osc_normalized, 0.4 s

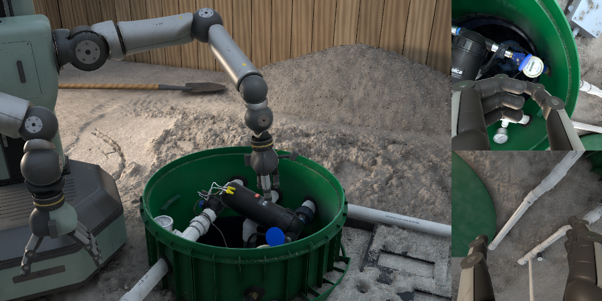R 550 84 355, 0 0 -100, 0 100 0, 126, tips 0 -75 145, 23 74 147, 0 74 147, -23 74 147. L 390 645 306, 16 8 -98, 89 -45 10, 0, tips 0 0 145, 23 -11 108, 0 -11 108, -23 -11 108. Camera 1444 148 1007, -85 30 -43, 34 94 -2

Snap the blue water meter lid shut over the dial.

[0.000, 0.000, 0.000, 0.000, 0.000, 0.000, -1.00, 0.000, 0.000, 0.000, 0.000, 0.000, 0.000, 0.000, 0.000, 0.000, 0.000, 0.000, 0.000, -0.017, 0.065, -0.077, -0.005, -0.015, 0.137, 1.00, 0.000, 0.000, 0.000, 0.000, 0.000, 0.000, 0.000, 0.000, 0.000, 0.000, 0.000, 0.000]
